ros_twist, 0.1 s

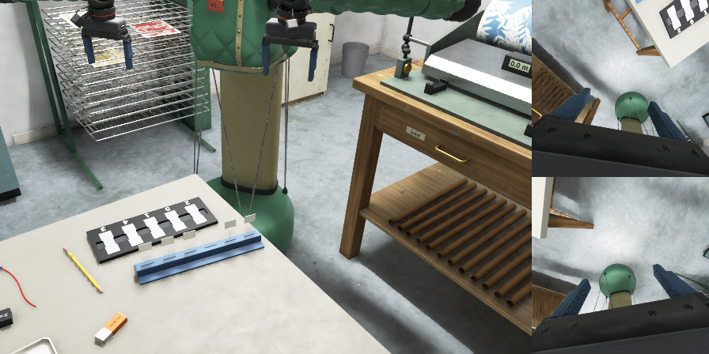R 615 -180 242, 0 0 -100, 0 -100 0, 110. L 658 348 301, 1 0 -100, 1 -100 0, 101. Camera 1709 589 717, -80 -22 -56, -29 96 4

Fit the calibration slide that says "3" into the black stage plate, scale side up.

right_twist: {linear: {x: 0.000, y: 0.001, z: 0.000}, angular: {x: 0.00, y: 0.00, z: 0.00}}
right_gripper: {position: 0.110}
left_twist: {linear: {x: 0.125, y: -0.077, z: -0.082}, angular: {x: 0.17, y: -0.38, z: 0.26}}
left_gripper: {position: 0.091}
